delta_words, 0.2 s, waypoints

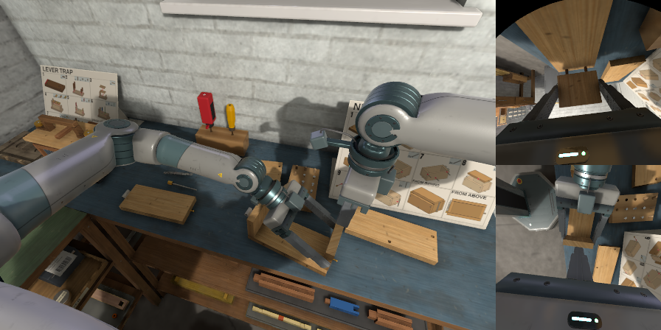R 184 454 286, 0 100 0, 49 0 87, 0. L 176 564 290, 74 53 -42, 49 0 87, 97. Base. Camera 636, -3 70 71, 100 4 0

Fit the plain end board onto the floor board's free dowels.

R tipaway 0 L down 2 close 10 B500500500
